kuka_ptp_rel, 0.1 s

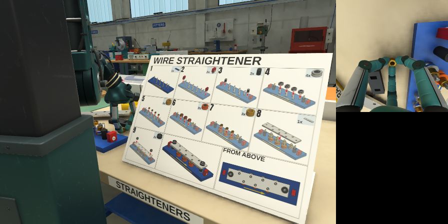R joints -24 -9 113 -40 -96 -106, 340 40 18, 0 0 -100, -54 84 0, 16, tips 0 -16 153, 15 9 153, -14 8 154. Torso joints 786. Base. Camera -370 -317 295, 93 24 -28, 24 -97 -5

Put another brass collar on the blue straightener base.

PTP_REL {A1 -0.10, A2 0.56, A3 2.57, A4 -0.28, A5 -2.32, A6 -2.17}
GRIP(0.2)
SET_thumb({thumb_x 0.0, thumb_y 3.9, thumb_z -2.2})
SET_index({index_x -5.1, index_y -2.6, index_z -3.1})
SET_middle({middle_x 5.7, middle_y -3.1, middle_z -3.1})
